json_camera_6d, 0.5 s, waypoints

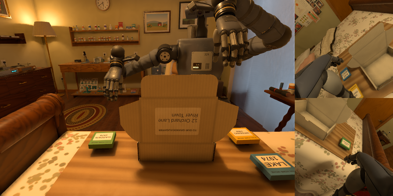R -144 -16 769, 2 95 32, -11 32 -94, 96, tips 15 -12 123, 21 106 124, 4 106 125, -13 107 122, -28 104 102. L 231 -118 489, 2 95 32, 11 -32 94, 96, tips 15 12 123, 21 -106 124, 4 -106 125, -13 -107 122, -28 -104 102. Base. Camera 362, -2 -95 -32
{"right": {"position": [-0.144, -0.016, 0.769], "rotation": [0.994, 0.015, -0.112, -0.110, 0.324, -0.940], "gripper": 0.096, "thumb": [0.015, -0.012, 0.123], "index": [0.021, 0.106, 0.124], "middle": [0.004, 0.106, 0.125], "ring": [-0.013, 0.107, 0.122], "little": [-0.028, 0.104, 0.102]}, "left": {"position": [0.231, -0.118, 0.489], "rotation": [-0.994, -0.012, 0.107, 0.106, -0.324, 0.940], "gripper": 0.096, "thumb": [0.015, 0.012, 0.123], "index": [0.021, -0.106, 0.124], "middle": [0.004, -0.106, 0.125], "ring": [-0.013, -0.107, 0.122], "little": [-0.028, -0.104, 0.102]}, "base": [0.000, 0.000, 0.000]}

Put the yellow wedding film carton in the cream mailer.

{"right": {"position": [-0.144, -0.015, 0.768], "rotation": [0.994, 0.015, -0.112, -0.110, 0.324, -0.940], "gripper": 0.096, "thumb": [0.015, -0.012, 0.123], "index": [0.021, 0.106, 0.124], "middle": [0.004, 0.106, 0.125], "ring": [-0.013, 0.107, 0.122], "little": [-0.028, 0.104, 0.102]}, "left": {"position": [0.298, 0.049, 0.542], "rotation": [-1.000, 0.027, -0.007, -0.015, -0.319, 0.948], "gripper": 0.096, "thumb": [0.015, 0.012, 0.123], "index": [0.021, -0.106, 0.124], "middle": [0.004, -0.106, 0.125], "ring": [-0.013, -0.107, 0.122], "little": [-0.028, -0.104, 0.102]}, "base": [0.000, 0.000, 0.000]}
